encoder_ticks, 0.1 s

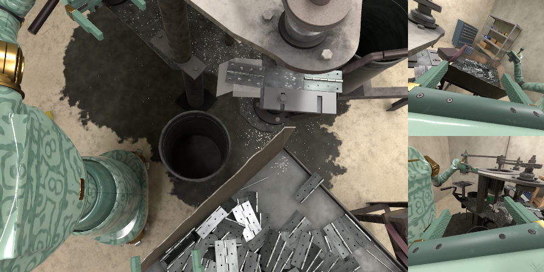R joints 42 29 0 111 -93 104 -88, 423 -148 1161, -10 99 -7, 95 12 29, 110. L joints -28 44 70 139 -70 67 -40, 332 339 1179, 71 -70 -7, -68 -70 22, 110. Torso joints 302. Camera 505 -49 1743, -1 22 -98, 100 -3 -1
2521,2381,2044,3315,988,3233,1044,110,1729,2553,2849,3626,1252,2805,1591,110,302

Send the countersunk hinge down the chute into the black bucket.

2515,2388,2053,3320,994,3238,1044,110,1740,2611,2803,3611,1244,2782,1595,106,302
